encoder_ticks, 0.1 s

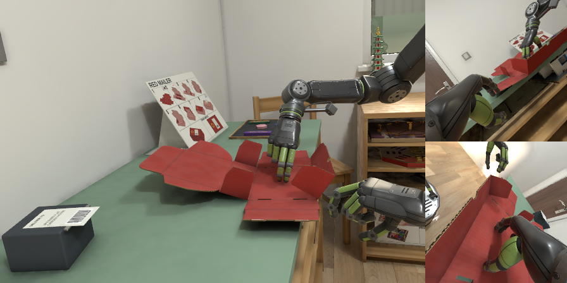R joints 33 29 -42 85 71 -67 -68, 481 -108 798, 20 2 -98, -4 100 2, 77, tips 14 1 125, 23 93 125, 7 93 126, -10 40 66, -22 39 59. L joints -40 26 -9 121 -134 -1 151, 319 177 807, 60 -24 -76, -73 23 -64, 45, tips 15 -17 124, 24 -77 125, 6 -76 126, -10 -40 66, -22 -39 60. Torso joints 451. Base. Camera 327 802 1132, 35 -90 -25, -94 -34 -10
2428,2382,1572,3019,2860,1287,1275,77,14,1,125,23,93,125,7,93,126,-10,40,66,-22,39,59,1592,2349,1948,3419,526,2031,3762,45,15,-17,124,24,-77,125,6,-76,126,-10,-40,66,-22,-39,60,451,0,0,2048

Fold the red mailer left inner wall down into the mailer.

2423,2376,1561,3008,2842,1292,1275,76,16,3,125,25,97,125,7,93,126,-10,40,66,-21,39,59,1604,2354,1918,3383,610,1983,3682,45,15,-17,124,24,-77,126,6,-76,126,-10,-40,66,-21,-39,60,451,0,0,2048
